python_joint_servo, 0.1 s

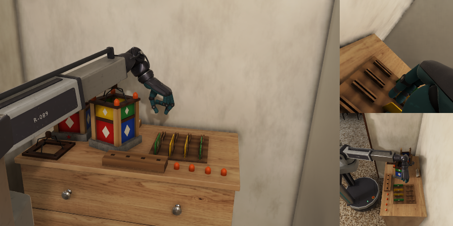R joints 29 98 214 -34 -85 67, 645 -446 1094, -1 1 -100, -14 -99 -1, 23, tips 15 28 122, 23 66 123, 6 66 123, -9 31 78, -18 32 70. Torso joints 693. Base. Camera -541 -407 1492, 94 -6 -33, -5 -100 3
arm.servo_j([0.510, 1.718, 0.214, -0.599, -1.486, 1.176])
arm.gripper.move(0.023)
arm.move_thumb(0.015, 0.028, 0.122)
arm.move_index(0.023, 0.066, 0.123)
arm.move_middle(0.006, 0.066, 0.123)
arm.move_ring(-0.009, 0.031, 0.078)
arm.move_little(-0.018, 0.032, 0.070)
torso.move(0.693)
base.move(0.000, 0.000, 0.000)

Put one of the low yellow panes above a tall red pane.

arm.servo_j([0.571, 1.683, 0.193, -0.591, -1.434, 1.175])
arm.gripper.move(0.024)
arm.move_thumb(0.015, 0.029, 0.122)
arm.move_index(0.023, 0.067, 0.123)
arm.move_middle(0.006, 0.068, 0.123)
arm.move_ring(-0.009, 0.031, 0.077)
arm.move_little(-0.018, 0.032, 0.071)
